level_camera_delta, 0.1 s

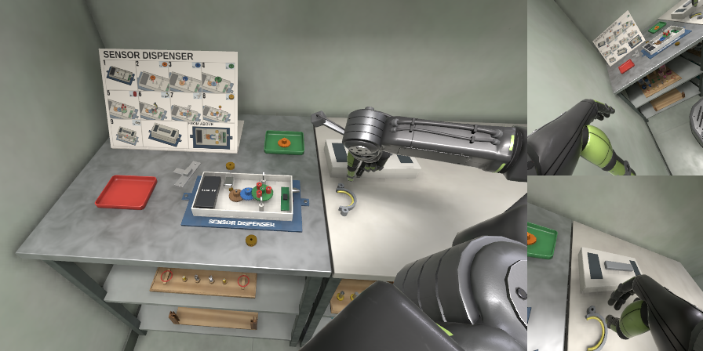R 230 460 464, -1 100 1, 65 0 76, 14, tips 15 32 124, 24 61 125, 6 61 125, -10 40 66, -21 39 60. L -480 265 -124, 0 100 0, 7 0 -100, 96, tips 15 12 123, 21 -106 124, 4 -106 125, -13 -107 122, -28 -104 102. Base. Head -36 45. Camera 1340, 0 71 71, 100 0 0

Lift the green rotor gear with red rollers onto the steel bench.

R498500501500500500499t500500500i500499500m500499500r500500500l500500500 L500500500 B500500500 E501500
